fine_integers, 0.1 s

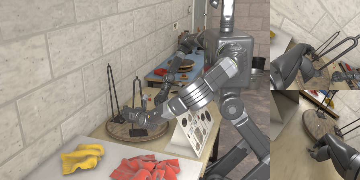R 290 -260 20, -4 10 -99, 59 80 6, 8, tips 15 30 124, 15 63 126, 6 43 74, -10 40 66, -22 39 59. L 452 104 219, -19 -95 -23, -98 19 4, 80, tips 15 1 124, 21 -94 125, 4 -94 126, -13 -95 122, -27 -95 107. Base. Camera 381 1360 818, 5 -93 -37, -100 -4 -4
29019,-25962,1955,-9516,-29139,-1296,765,1504,3042,12445,1518,6281,12558,619,4333,7399,-958,4012,6562,-2160,3921,5922,45187,10439,21854,12397,-14517,9266,7991,1476,61,12401,2095,-9434,12527,379,-9427,12556,-1264,-9452,12162,-2742,-9549,10673,0,0,0

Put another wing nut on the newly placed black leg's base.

29023,-26000,1838,-9521,-29154,-1297,770,1501,2996,12445,1539,6354,12562,612,4340,7417,-959,4011,6570,-2143,3924,5931,45187,10424,21840,12391,-14513,9267,7980,1476,109,12411,2115,-9380,12498,386,-9389,12554,-1261,-9434,12182,-2750,-9543,10677,-4,3,2
